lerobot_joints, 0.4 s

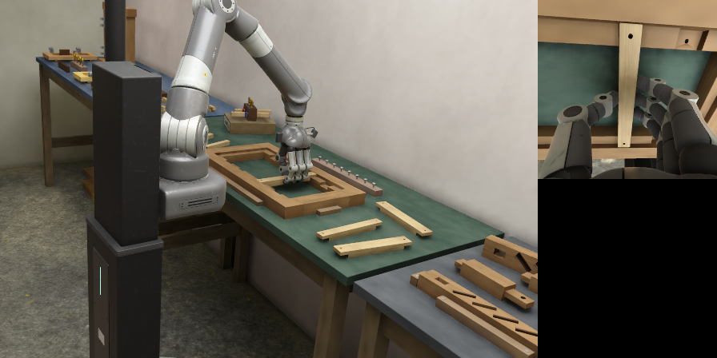R joints -49 31 -41 114 12 52 71, 528 113 944, 0 -4 -100, -3 -100 4, 22, tips 0 -25 175, 30 21 178, 0 20 178, -30 20 178. Torso joints 771. Base. Camera -623 -1294 1584, 57 75 -34, 81 -58 9
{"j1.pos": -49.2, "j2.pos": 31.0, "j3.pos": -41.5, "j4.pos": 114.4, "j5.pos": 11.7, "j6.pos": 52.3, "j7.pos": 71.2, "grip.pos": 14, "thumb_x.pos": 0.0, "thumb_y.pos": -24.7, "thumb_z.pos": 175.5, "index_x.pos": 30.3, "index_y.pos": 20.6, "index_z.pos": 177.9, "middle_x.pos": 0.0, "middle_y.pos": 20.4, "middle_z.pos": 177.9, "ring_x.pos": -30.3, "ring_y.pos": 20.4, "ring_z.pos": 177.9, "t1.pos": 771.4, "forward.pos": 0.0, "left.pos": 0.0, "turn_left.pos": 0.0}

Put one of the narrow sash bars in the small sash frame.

{"j1.pos": -48.5, "j2.pos": 32.0, "j3.pos": -40.7, "j4.pos": 114.7, "j5.pos": 13.0, "j6.pos": 50.9, "j7.pos": 70.9, "grip.pos": 5, "thumb_x.pos": 0.0, "thumb_y.pos": -5.6, "thumb_z.pos": 168.1, "index_x.pos": 30.3, "index_y.pos": 10.5, "index_z.pos": 174.8, "middle_x.pos": 0.0, "middle_y.pos": 9.6, "middle_z.pos": 174.2, "ring_x.pos": -30.3, "ring_y.pos": 10.4, "ring_z.pos": 174.3, "t1.pos": 771.4, "forward.pos": 0.0, "left.pos": 0.0, "turn_left.pos": 0.0}
